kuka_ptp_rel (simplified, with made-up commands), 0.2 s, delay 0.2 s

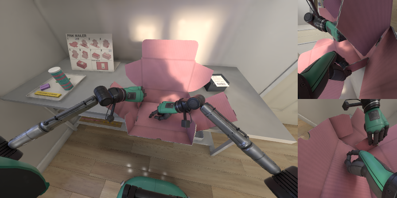R joints 41 30 -47 102 66 -64 -33, 454 11 783, 2 13 -99, 21 97 13, 0, tips 33 78 94, 29 110 122, 5 40 64, -9 37 59, -22 38 54. L joints 29 57 -35 122 48 -38 -58, 536 150 868, 81 8 -59, -5 100 6, 0, tips 16 -41 124, 20 -54 125, 4 -54 125, -12 -47 120, -27 -50 109. Torso joints 215. Base. Head 10 38. Camera 152 15 1264, 67 14 -73, 17 -98 -3

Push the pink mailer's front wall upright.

R: SET_index({index_x -0.4, index_y 0.2, index_z -0.2})
L: PTP_REL {A1 -0.22, A2 0.22, A3 0.08, A4 0.20, A5 -0.10, A6 0.13, A7 0.16}
